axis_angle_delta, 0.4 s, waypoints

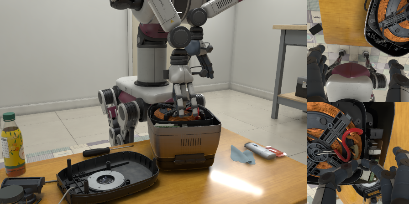R 647 -216 204, 9 -1 -100, 97 -22 9, 5, tips 0 -8 142, 23 78 145, 0 14 148, -23 78 145. L 460 -27 272, 0 0 -100, 0 -100 0, 126, tips 0 76 145, 23 -74 147, 0 -74 147, -23 -74 147. Camera 1438 -738 477, -85 45 -26, 47 88 1

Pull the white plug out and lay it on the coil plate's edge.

right position: 0.5 0.3 -0.2; rotation: -0.03 0.01 -1.00 10.9; gripper: 0.0; thumb: 0.0 2.8 -1.8; index: 0.0 0.0 0.0; middle: 0.0 -4.9 -3.7; ring: 0.0 0.0 0.0
left position: 0.0 0.0 0.0
